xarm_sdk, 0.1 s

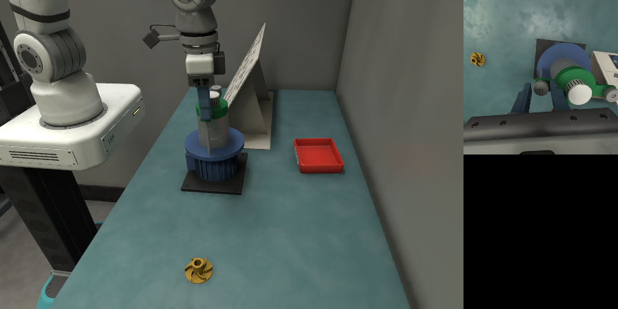R 435 -83 216, 0 0 -100, -21 98 0, 31. Base. Camera 581 -628 491, -14 81 -57, 99 15 -3
arm.set_servo_cartesian([434.9, -82.7, 215.7, -179.8, 0.0, -168.1])
arm.set_gripper_position(242)
base.move(0.0, 0.0, 0.0)

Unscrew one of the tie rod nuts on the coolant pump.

arm.set_servo_cartesian([434.8, -82.7, 215.6, -180.2, 0.3, -197.4])
base.move(0.1, 0.0, 0.0)
